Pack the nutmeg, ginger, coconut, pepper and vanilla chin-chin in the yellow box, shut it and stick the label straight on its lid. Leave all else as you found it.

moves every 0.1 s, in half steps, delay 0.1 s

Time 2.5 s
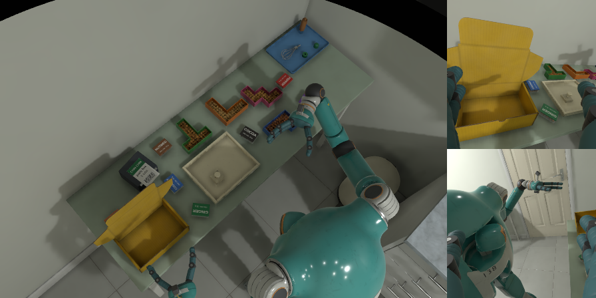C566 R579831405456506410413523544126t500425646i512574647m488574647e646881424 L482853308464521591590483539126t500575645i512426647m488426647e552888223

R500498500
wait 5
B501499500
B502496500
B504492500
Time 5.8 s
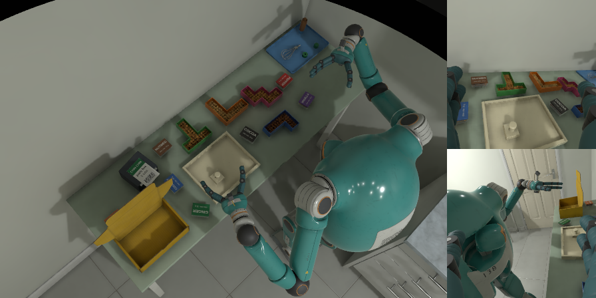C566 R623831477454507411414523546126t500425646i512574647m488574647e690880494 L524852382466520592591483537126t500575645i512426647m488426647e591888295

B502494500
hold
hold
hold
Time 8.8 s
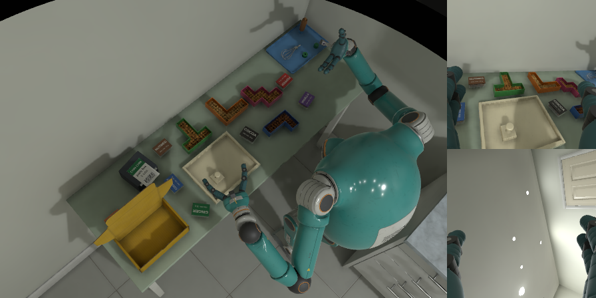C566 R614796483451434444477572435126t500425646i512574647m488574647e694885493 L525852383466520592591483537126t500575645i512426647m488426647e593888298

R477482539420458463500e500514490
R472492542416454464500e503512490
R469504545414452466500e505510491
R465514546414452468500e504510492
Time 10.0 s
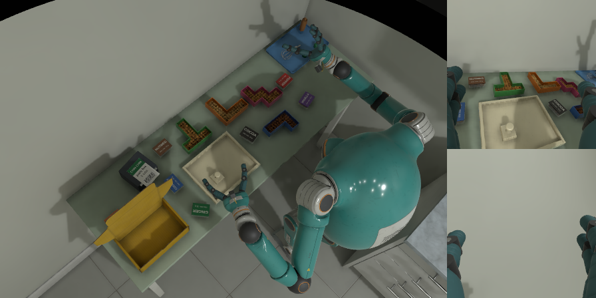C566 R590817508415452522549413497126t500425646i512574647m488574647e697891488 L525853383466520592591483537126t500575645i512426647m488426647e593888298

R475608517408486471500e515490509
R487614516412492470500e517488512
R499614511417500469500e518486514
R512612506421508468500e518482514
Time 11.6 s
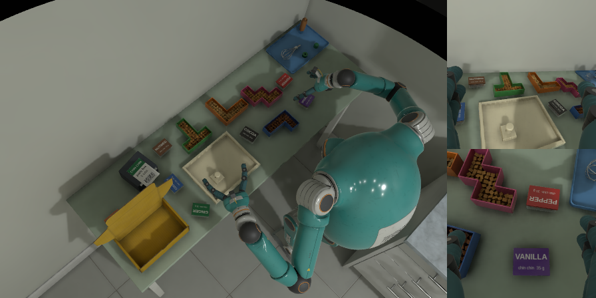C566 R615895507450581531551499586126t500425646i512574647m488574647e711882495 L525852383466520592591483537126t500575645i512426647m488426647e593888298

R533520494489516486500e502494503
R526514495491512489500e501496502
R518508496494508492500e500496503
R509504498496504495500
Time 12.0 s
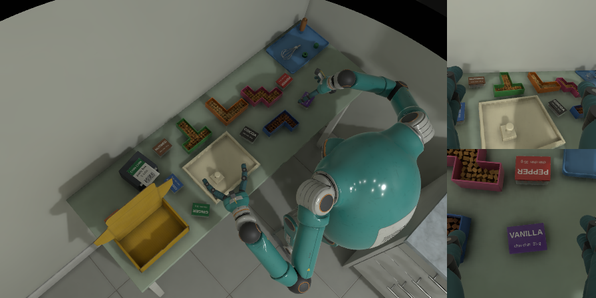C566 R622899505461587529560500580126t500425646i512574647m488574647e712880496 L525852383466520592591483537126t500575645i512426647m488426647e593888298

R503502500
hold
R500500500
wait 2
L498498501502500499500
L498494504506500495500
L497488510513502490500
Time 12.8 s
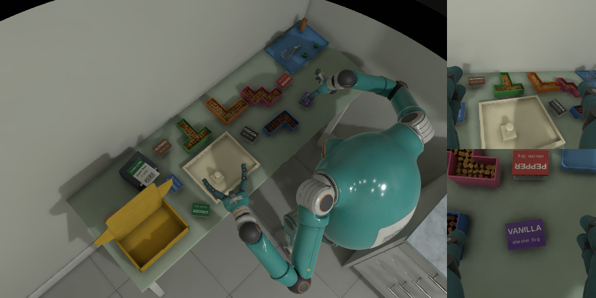C566 R623900505463588529561500579126t500425646i512574647m488574647e712880496 L525852383466520592591482537126t500575645i512426647m488426647e592888298

L496482514520502484500e489504506
L491476517528504478500e487504506
L488468520535506470500
L485462522540506463500
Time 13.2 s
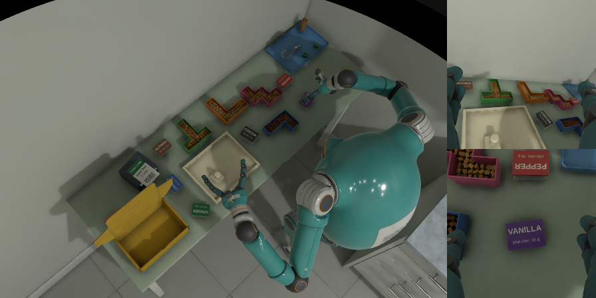C566 R623900505463588529561500579126t500425646i512574647m488574647e712880496 L524848386470510595589466532126t500575645i512426647m488426647e590889299

L479458522547508456500e472514519
L475452520552512449500e469512519
L467450516555514441500e465510523
L458450515558516434500e463514527
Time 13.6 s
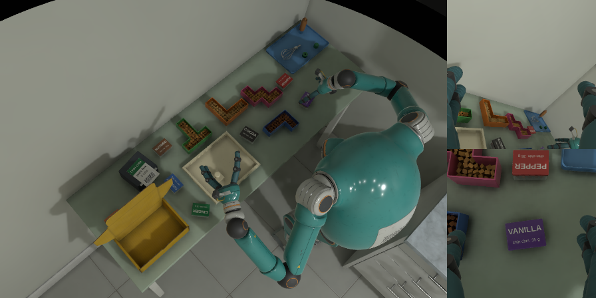C566 R623900505463588528561500579126t500425646i512574647m488574647e712880496 L519838391476486596572431508126t500575645i512426647m488426647e583892303

L447452514561520429500e459514532
L436458512563524422500e456514535
L425464511564528416500e454512536
L415478511566532412500e454510539
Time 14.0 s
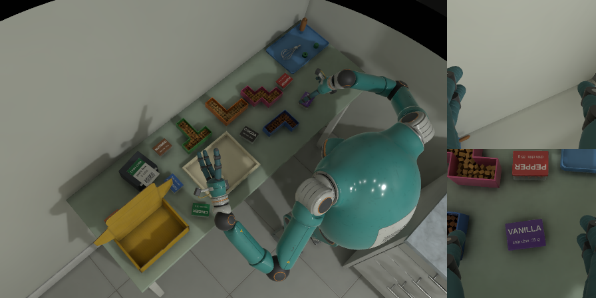C566 R623899505463588529561500579126t500425646i512574647m488574647e712880496 L508827394474457586524411462126t500575645i512426647m488426647e574895310

L406488516567534407500e453506540
L396508523566536402500e452504543
L391524530568538398500
L389542539566538397500
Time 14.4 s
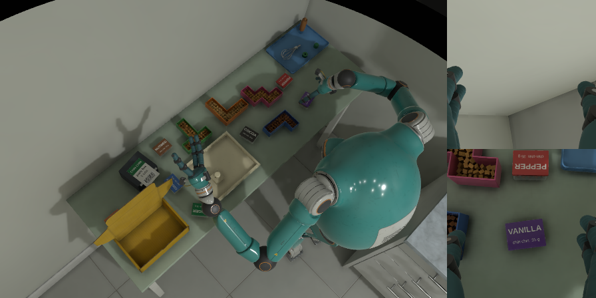C566 R623900505463588529561500579126t500425646i512574647m488574647e712880496 L486824397457442569454449427126t500575645i512426647m488426647e563896319

L390562551565536395500
L399578562564532394500
L409592569561528393500e452486546
L424604575558522393500e451480541
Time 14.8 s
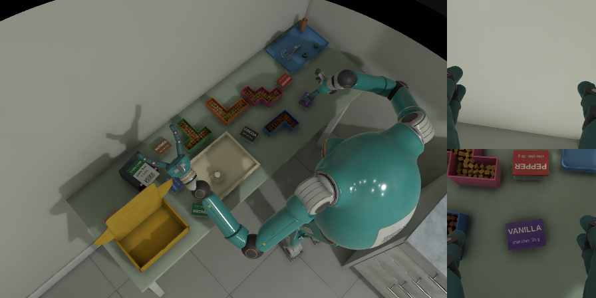C566 R623900505463588529561500579126t500425646i512574647m488574647e712880496 L461837408431456557428537442126t500575645i512426647m488426647e552896330

L438614577554516391500e454478542
L457620577551510394500e455476543
L474618574545502396500e458472541
L490618564538494399500e461470541
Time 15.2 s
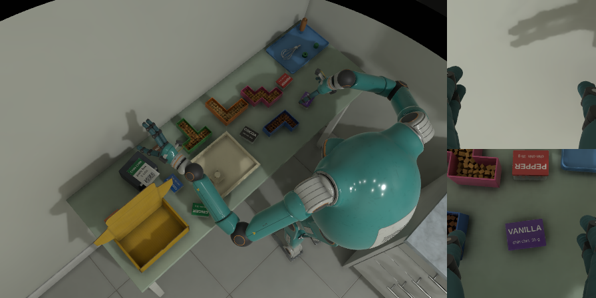C566 R623900505463588529561500579126t500425646i512574647m488574647e712880496 L447862425418496557481596479126t500575645i512426647m488426647e542892340

L504606553533486406500e464470538
L511588540530480412500e466470534
L514564527527476421500e469470532
L515538516526472429500e472470529
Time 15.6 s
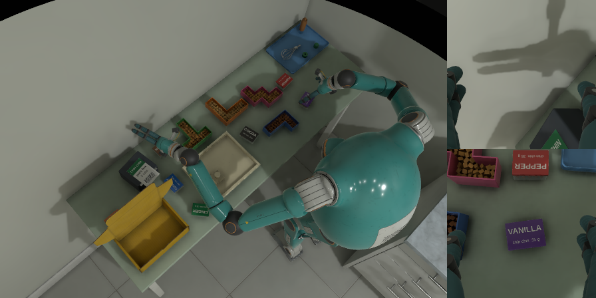C566 R623900505463588528561500579126t500425646i512574647m488574647e712880496 L447887437425539554551586508126t500575645i512426647m488426647e534886349

L517522509523468436500e475470527
L519514505518468442500e480472526
L520508502516468449500e483474524
L522506503514470453500e485476520
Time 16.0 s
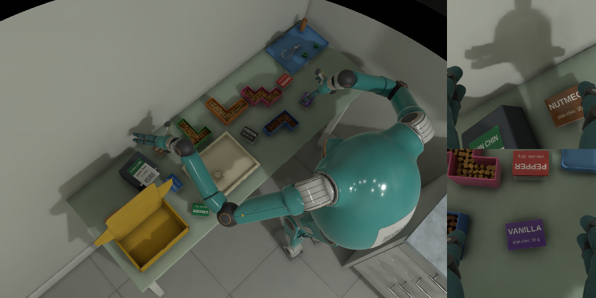C566 R623900505463588529561500579126t500425646i512574647m488574647e712880496 L451894439440565547580548536126t500575645i512426647m488426647e529880355

L523504500511472459500e484478518
L520498500507474464500e485480517
L520498500505476468500e490482516
L517496499505480473500e491482512
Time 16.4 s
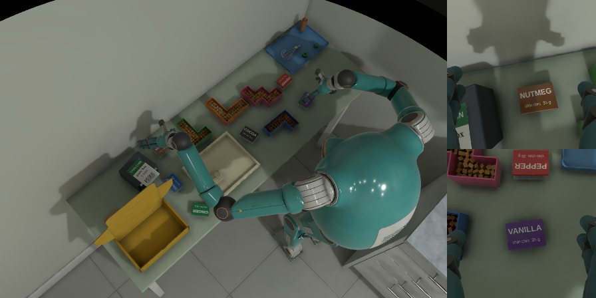C566 R623900505463588528561500579126t500425646i512574647m488574647e712880496 L456895439454578541581518557126t500575645i512426647m488426647e526875359

L516496498503484478500e492486509
L513500497502488483500e495490507
L508498501501492489500e497492505
L506496501501494492500
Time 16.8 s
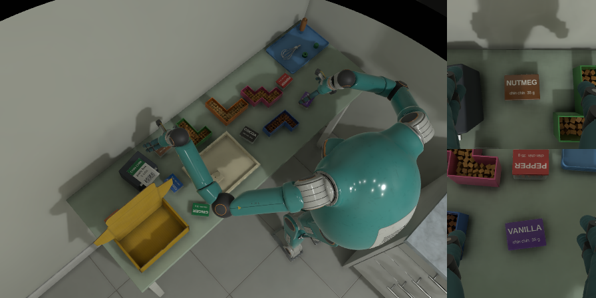C566 R623900505463588528561500579126t500425646i512574647m488574647e712880496 L460895439463585538574503567126t500575645i512426647m488426647e524872361

hold
L500498500500500500500
hold
hold
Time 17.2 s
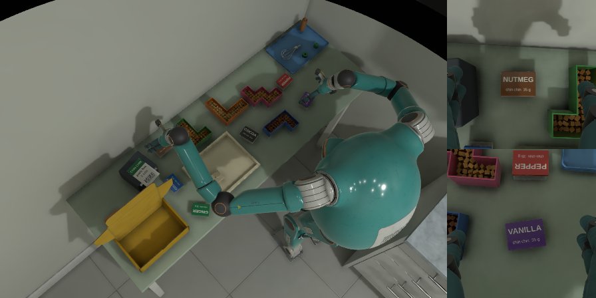C566 R623900505463588529561500579126t500425646i512574647m488574647e712880496 L461895439465586537572500569126t500575645i512426647m488426647e524871362

L500504500t500498500i500502500m500502500
L500508500t500490500i500510500m500510500
L497512500t500488500i500512500m500512500
L497516500t500489500i500511500m500511500
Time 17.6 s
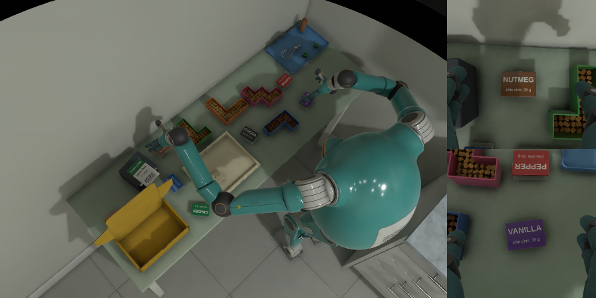C566 R623900505463588529561500579126t500425646i512574647m488574647e712880496 L461896439465586537572500569119t500569646i512433647m488433647e524872362

L498520501500498500500t500492500i500511500m500511500
L498520501t500494500i500504500m500504500
L498520501t500495500i500504500m500504500
L498520501t500499500i500500499m500500499
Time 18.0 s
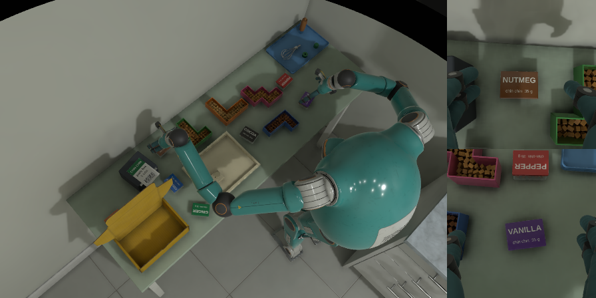C566 R623900505463588529561500579126t500425646i512574647m488574647e712880496 L460900439464586537572500570098t500558646i512443647m488443647e525873362

L498520501500498500500t500502500i500504500m500504500
L497520500t500501500i500502500m500502500
L497520500i500501500m500501500
L498520501500498500500t500495500i500503500m500503500
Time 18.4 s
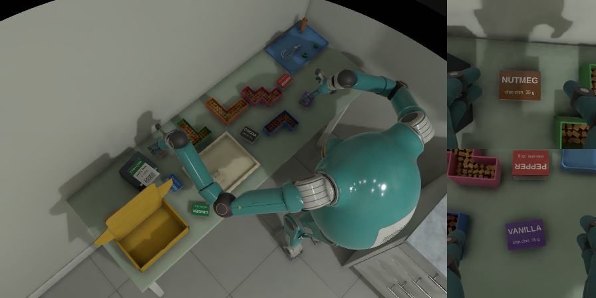C566 R623900505463588529561500579126t500425646i512574647m488574647e712880496 L460904439464586537571500570095t500558646i512446647m488446647e526875362

L498520501t500497499i500501500m500501500
L498520501t500497500i500502500m500502500
L498520501t500495500i500505500m500505500
L498522501500498500500t500499500i500499500m500499500
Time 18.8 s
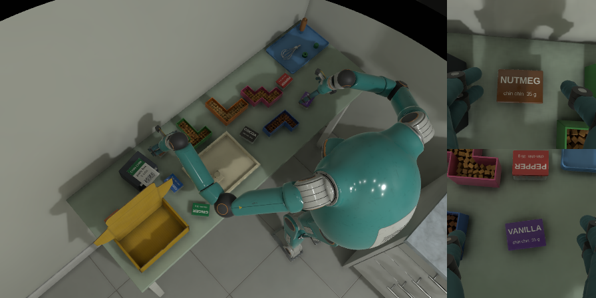C566 R623900505463588529561500579126t500425646i512574647m488574647e712880496 L459909439464586536571500571090t500554646i512448647m488448647e527877363

L499526498t500501500i500498500m500498500
L499530498
L500536500i500499500m500499500
L500540500t500496500i500504500m500504500
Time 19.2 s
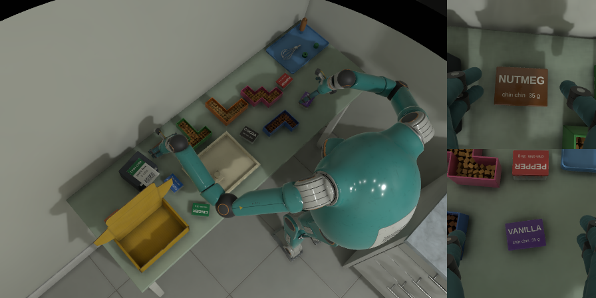C566 R623900505463588529561500579126t500425646i512574647m488574647e712880496 L459915439463586536570500571090t500554646i512447647m488447647e528879363

L500532500t500496500i500502500m500502500
L500520500i500503500m500503500
L500510500
L500504500t500496500i500504500m500504500
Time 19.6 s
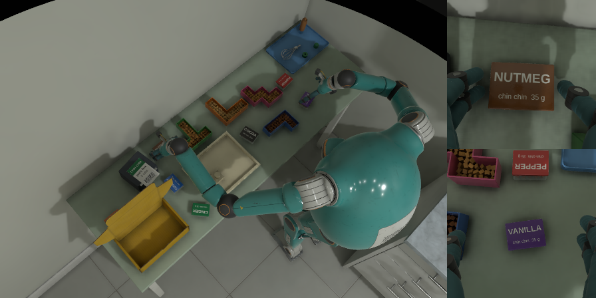C566 R623900505463588529561500579126t500425646i512574647m488574647e712880496 L459921439464586536570500571084t500550646i512450647m488450647e530881363

Lt500501500i500501500m500501500
Lt500498500i500504500m500504500
Lt500498500i500505500m500505500
Lt500496500
Li500505500m500505500
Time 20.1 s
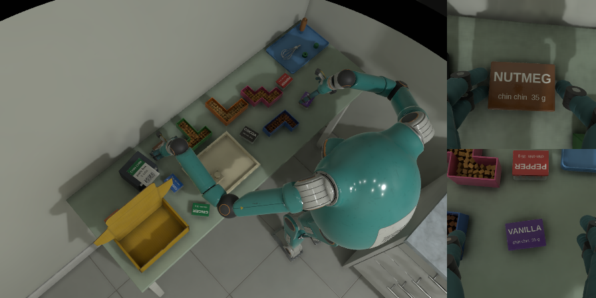C566 R623900505463588529561500579126t500425646i512574647m488574647e712880496 L459921439463586536570500571076t500548646i512455647m488455647e530882363

Lt500497500i500505500m500505500
Li500505500m500505500
Lt500502500i500505500m500505500
Lt500499500i500501500m500501500
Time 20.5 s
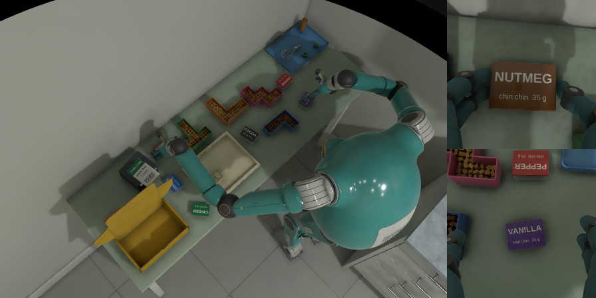C566 R623900505463588529561500579126t500425646i512574647m488574647e712880496 L459921439463586536570500571070t500546646i512459647m488459647e530882363

Lt500495500i500502500m500502500
Lt500490499i500504499m500504499
Lt500490499i500505499m500505499
Lt500490499i500508499m500507499
Lm500509499
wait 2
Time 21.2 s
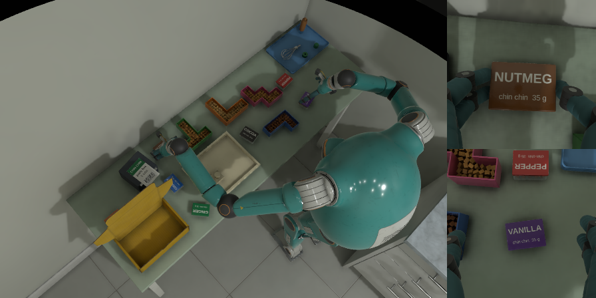C566 R623900505463588529561500579126t500425646i512574647m488574647e712880496 L459921439463586536570500571068t500544645i512460646m488460646e530882363

L500490500
L500478500
L505464496
L513456490
L525452477
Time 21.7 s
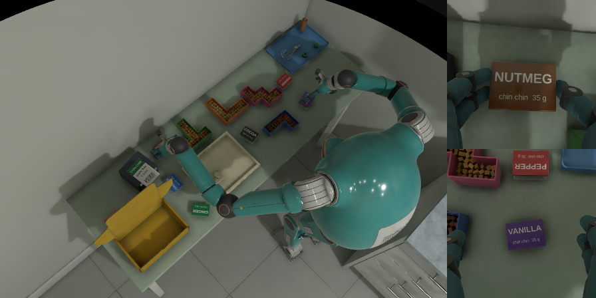C566 R623900505463588529561500579126t500425646i512574647m488574647e712880496 L460917439463586536570500571068t500544645i512460646m488460646e529880363

L542454462
L558462447e510500426
L570472437e519504414
L572478430
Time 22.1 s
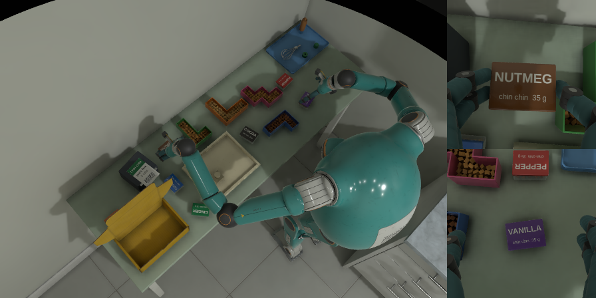C566 R623900505463588528561500579126t500425646i512574647m488574647e712880496 L468907431463586536570500572068t500544645i512460646m488460646e530880351

L571480426500502500500
L568480421
L560482415
L548484409
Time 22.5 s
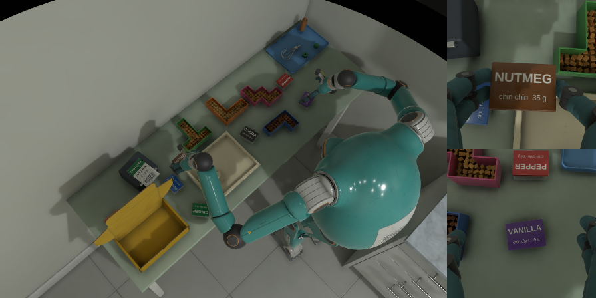C566 R623900505463588528561500579126t500425646i512574647m488574647e712880496 L484902415463585536571500571068t500544645i512460646m488460646e537881332

L537486405
L517486405
L497486406
L474484409
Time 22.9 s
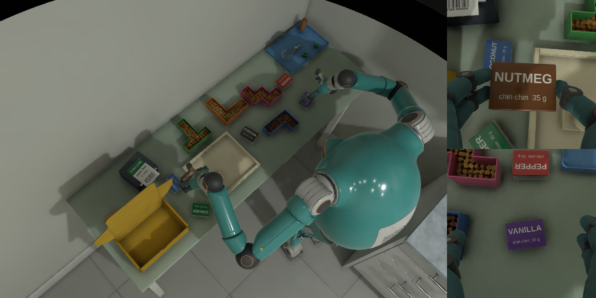C566 R623900505463588528561500579126t500425646i512574647m488574647e712880496 L492899394463585537571500571068t500544645i512460646m488460646e549881316

L455484411500502500500
L442488416
L434492420
L427494423
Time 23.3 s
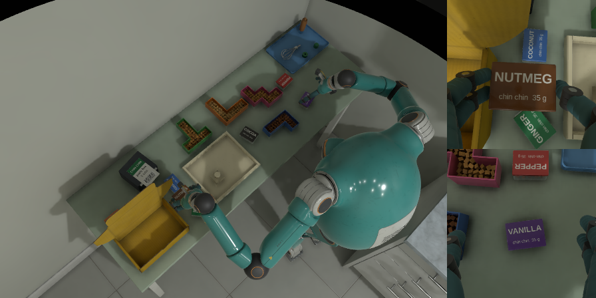C566 R623900505463588529561500579126t500425646i512574647m488574647e712880496 L484895375464585537571500570068t500544645i512460646m488460646e554878308

L426500429498500501500
L430504440
L439506451
L456504466500500500500
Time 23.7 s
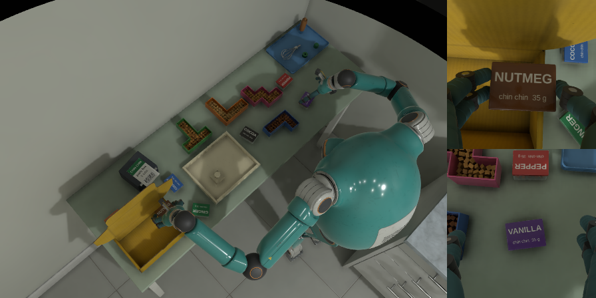C566 R623900505463588529561500579126t500425646i512574647m488574647e712880496 L467895359464585537572500570068t500544645i512460646m488460646e551874307

L471504479
L486502488498500501500
hold
L500500500
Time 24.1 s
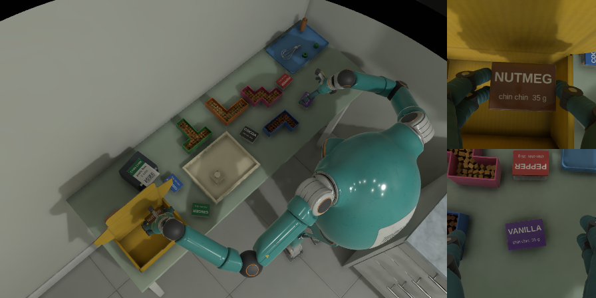C566 R623900505463588529561500579126t500425646i512574647m488574647e712880496 L460896354464586537572500569068t500544645i512460646m488460646e548872309

hold
hold
L498512504
L495526507
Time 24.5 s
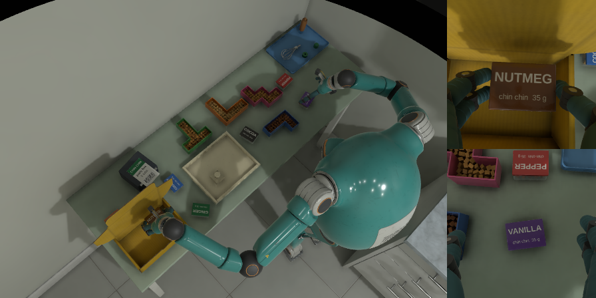C566 R623900505463588529561500579126t500425646i512574647m488574647e712880496 L460896354464586537572501570068t500544645i512460646m488460646e548872309

L490548513
L488562517
L488566517
L490562513
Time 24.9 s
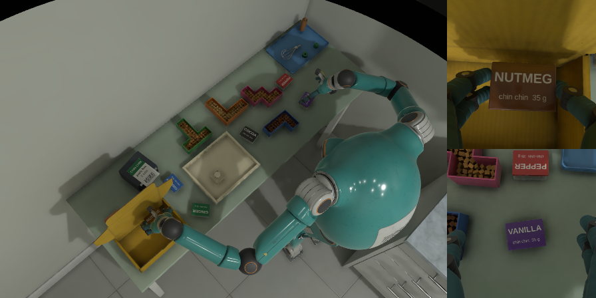C566 R623900505463588529561500579126t500425646i512574647m488574647e712880496 L458908357464586537572500570068t500544645i512460646m488460646e548875312

L495552507
L500540503
L500528500
L500518500499500498500t500493500i500506500m500506500
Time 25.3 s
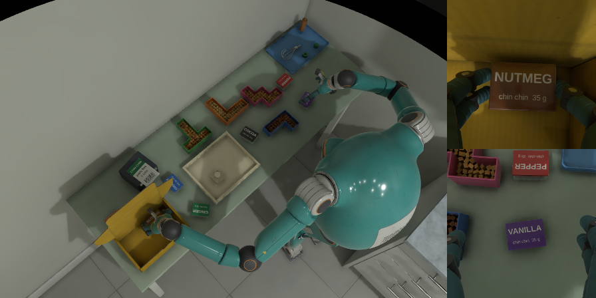C566 R623900505463588529561500579126t500425646i512574647m488574647e712880496 L457918358464586537572500570068t500544645i512460646m488460646e548880315

Lt500498500i500502500m500502500
L500502500500500500500t500501500i500499500m500499500
Lt500502500i500498500m500498500
Lt500503500i500496500m500497500
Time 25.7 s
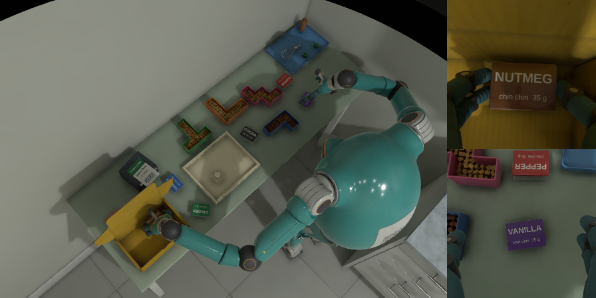C566 R623900505463588529561500579126t500425646i512574647m488574647e712880496 L457920358464586537572500570070t500546646i512459646m488459646e548881315

Lt500504500i500496500m500496500
Lt500503500
hold
hold
Li500499500m500499500
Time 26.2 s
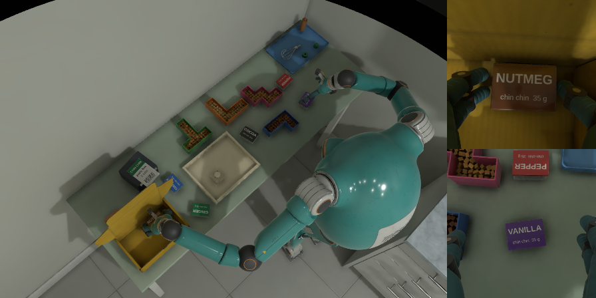C566 R623900505463588529561500579126t500425646i512574647m488574647e712880496 L457920358464586537572500570078t500550646i512455646m488455646e548881315

Lt500498500i500498500m500498500
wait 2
L502490499
L503478498
L505460496500502500500
